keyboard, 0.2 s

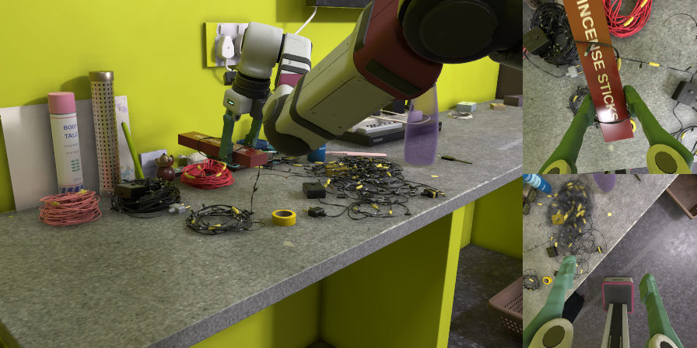R 449 55 1000, -11 97 22, 93 18 -33, 100. L -45 233 938, -21 96 20, 70 0 71, 43. Camera 355, 0 29 96, 100 0 0

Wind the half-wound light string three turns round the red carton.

L> x9
